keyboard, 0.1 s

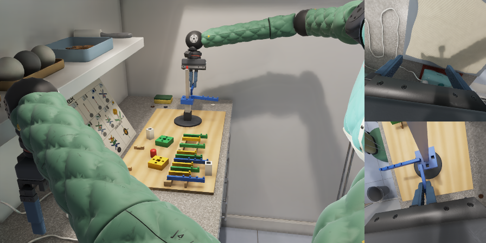R 42 471 1519, -6 94 -34, -99 0 17, 7. L -251 398 523, 0 100 0, -14 0 -99, 110. Base. Camera 642, -1 40 92, 100 2 0

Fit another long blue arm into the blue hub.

R> a2 x7
